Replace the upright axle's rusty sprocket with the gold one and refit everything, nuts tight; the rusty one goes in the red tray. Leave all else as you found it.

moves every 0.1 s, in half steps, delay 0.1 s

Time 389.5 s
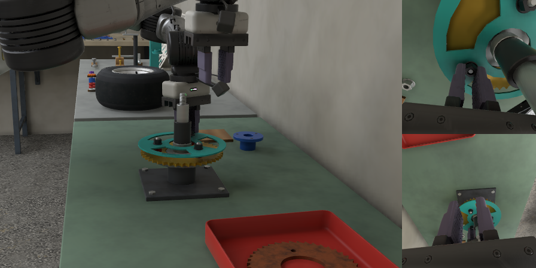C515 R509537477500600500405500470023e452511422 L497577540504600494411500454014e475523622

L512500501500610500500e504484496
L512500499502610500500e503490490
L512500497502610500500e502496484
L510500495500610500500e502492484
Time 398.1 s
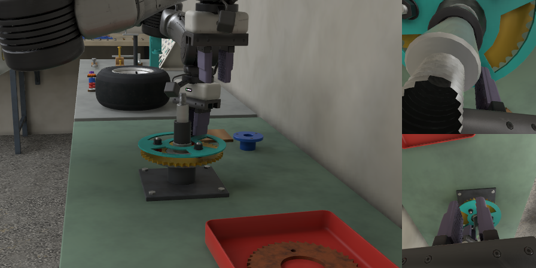C515 R509537477500600500405500470023e452511422 L499578540497600494412500548023e476520620

L488500501500390500500
L488500499500390500500
L490500497500390500500e500504498
L491500495500398500484e500502496
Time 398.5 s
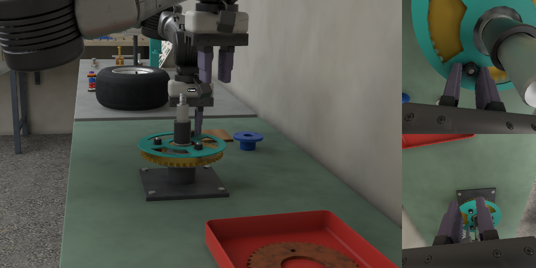C515 R509537477500600500405500470023e452511422 L497577540502600493405500468023e475522621

L496500496500436500500e500504496
hold
L498500500500496500500
hold
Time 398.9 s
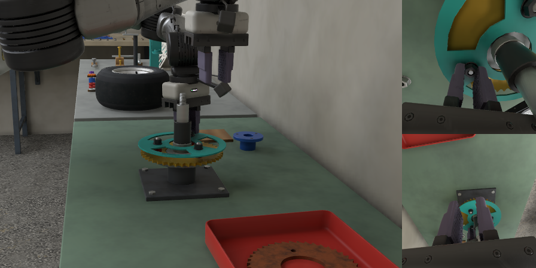C515 R509537477500600500405500470023e452511422 L496578539505600495425500434014e475523621

hold
hold
hold
L504500504500548500500
L509500505500594500500
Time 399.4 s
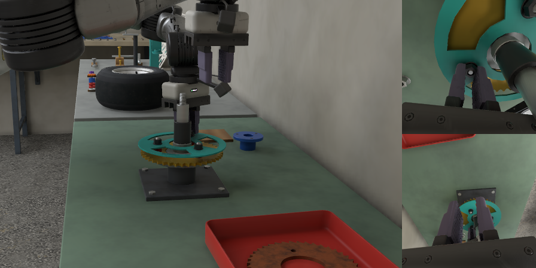C515 R509537477500600500405500470023e452511422 L496578539504600494416500445014e475523621

L511500505500608500500
L510500503500610500500e503488494
L512500499500610500500e503484492
L512500497500610500500
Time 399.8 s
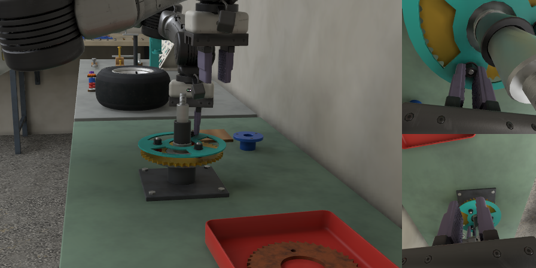C515 R509537477500600500405500470023e452511422 L499578540498600493403500525014e476520620

L510500495500610500500
L509500493500610500500
L507500491500610500500
L505500491500604500510e502490480
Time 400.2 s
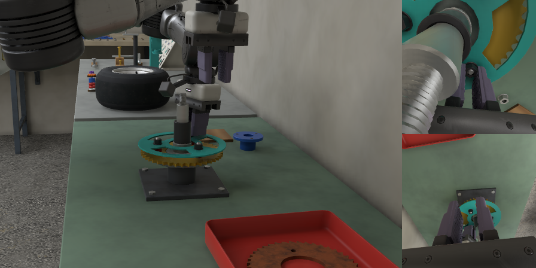C515 R509537477500600500405500470023e452511422 L500578538493600497454500589014e476520616

L503500494500564500509
hold
L502500500500502500500
hold
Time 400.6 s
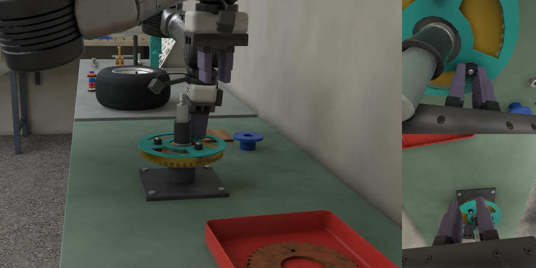C515 R509537477500600500405500470023e452511422 L501578538493600499480500598022e476519614

L500500500500500500500
L498500500500492500500
L496500504500454500500
L497500508500412500500
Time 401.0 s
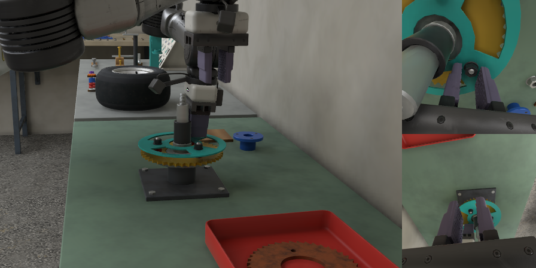C515 R509537477500600500405500470023e452511422 L501578538493600498466500594023e476519615

L495500511500394500500e498502522
L491500509500390498500e498500522
L490500505500390498500e498504518
L490500503500390500500e497506514
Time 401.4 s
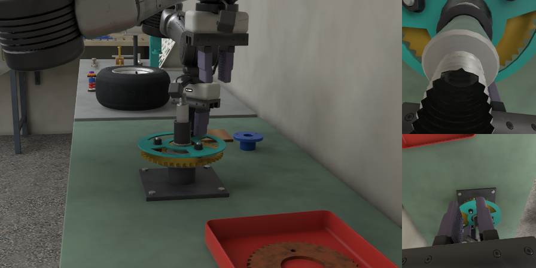C515 R509537477500600500405500470023e452511422 L499578540498600494408501539023e476520620

L490500501500390500500e499502508
L490500499500390500500
L490500497498390500500
L489500495498396500484
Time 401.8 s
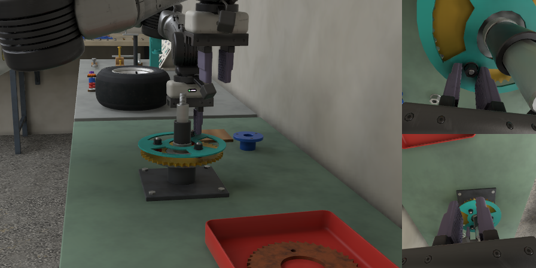C515 R509537477500600500405500470023e452511422 L497578540504600494409500458023e475522621

L494500497500436500500
L498500498500478500500
hold
hold
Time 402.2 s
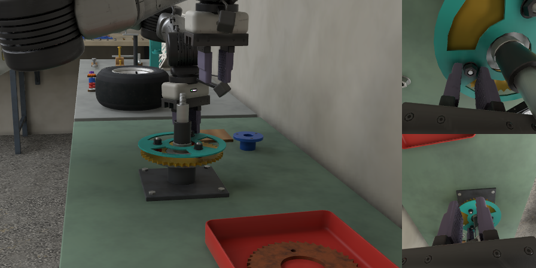C515 R509537477500600500405500470023e452511422 L496578539505600495425500434015e475523621

hold
L500500500500508500500
L504500504500546500500e502490500
L509500505500588502500
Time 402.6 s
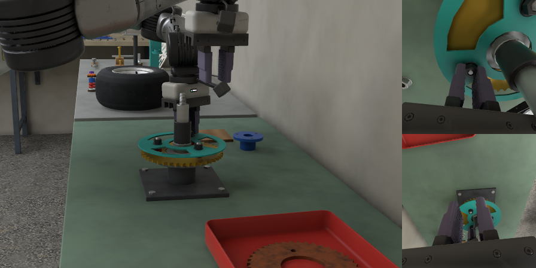C515 R509537477500600500405500470023e452511422 L496578539504600494416500446014e475522621

L510500503500606500500
L512500503500610500500
L512500499500610500500e503490490
L512500497500610500500e503488488
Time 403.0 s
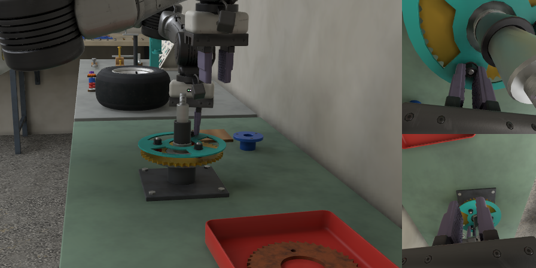C515 R509537477500600500405500470023e452511422 L499578540498600493403500525014e476521620

L510500495500610498500e504492479
L509500493500610498500
L507500491500610500500
L505500491500602500510
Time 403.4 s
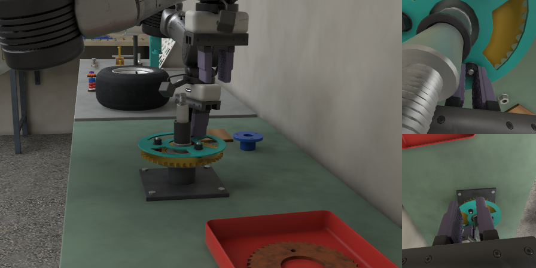C515 R509537477500600500405500470023e452511422 L500578538493600497454500589014e476520616

L503500494500564498509
L502500498500522498500
hold
hold
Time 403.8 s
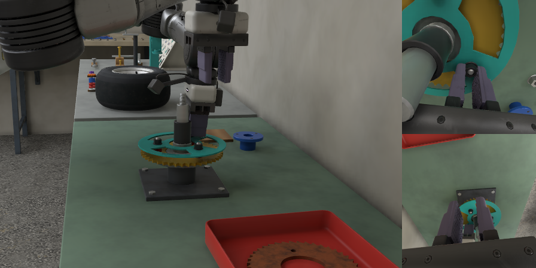C515 R509537477500600500405500470023e452511422 L501578538493600499481500598020e476520614

hold
L500500502500492500500
L498500504500454500500e501496508
L495500509500412500500
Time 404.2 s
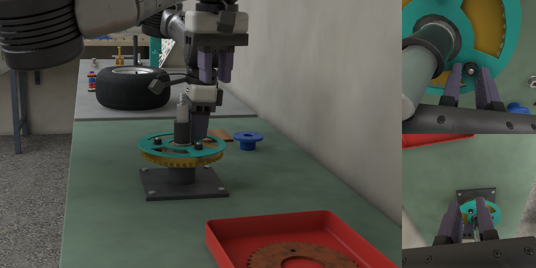C515 R509537477500600500405500470023e452511422 L501578538494600498466500594023e476519615

L493500511500392500500
L491500507498390500500e498506520
L490500505498390500500e498500520
L490500503500390500500e498500516
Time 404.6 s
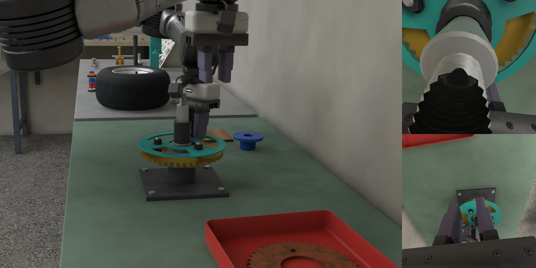C515 R509537477500600500405500470023e452511422 L499578540498600493408501539023e476520620

L490500501500390500500e499502508
L490500499500390500500
L490500497500390502500
L489500495500398500484
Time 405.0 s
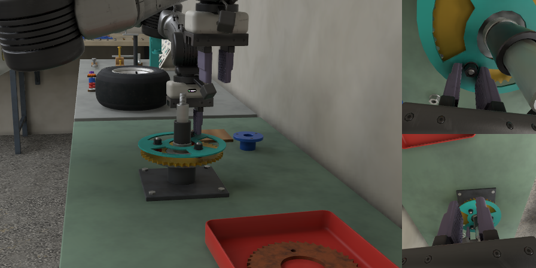C515 R509537477500600500405500470023e452511422 L497578540503600494409500458023e475521621

L494500497500436500500
hold
hold
L500500500500500500500
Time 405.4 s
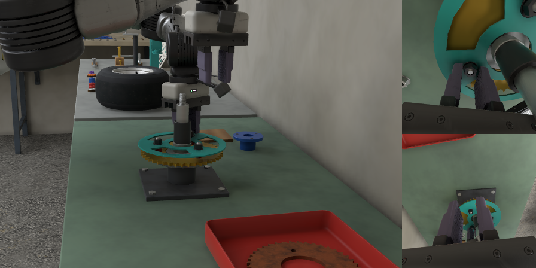C515 R509537477500600500405500470023e452511422 L496578539505600495425500434015e475523621

L500500500
hold
hold
L504500502500546500500
L509500505500594500500e502488502
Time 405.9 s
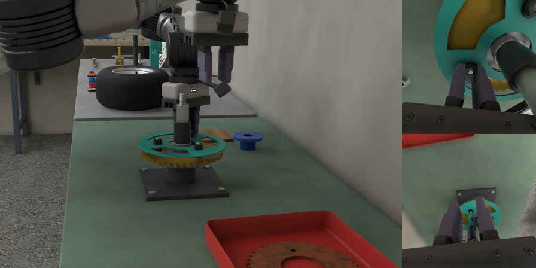C515 R509537477500600500405500470023e452511422 L496578539504600494417500445014e475522621

L510500503500610500500e502488500
L512500501500610500500e502492496
L512500499500608500500e501492494
L512500497500610500500e503494486
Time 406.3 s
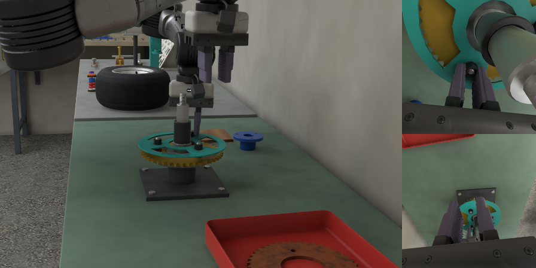C515 R509537477500600500405500470023e452511422 L499578540498600493403500525014e476520620

L510500495500610500500e502494484
L509500493500610500500e502492482
L507500491500610500500
L505500491500602500510
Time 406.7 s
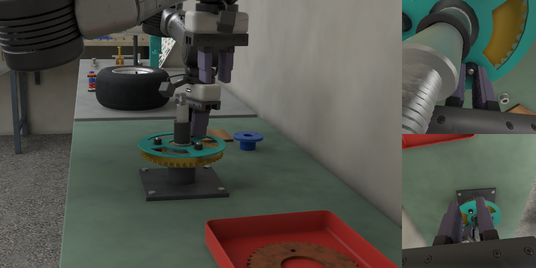C515 R509537477500600500405500470023e452511422 L501578538494600497454500589014e476519616

L503500494500562500509
L502500498500522500500
L500500500
hold
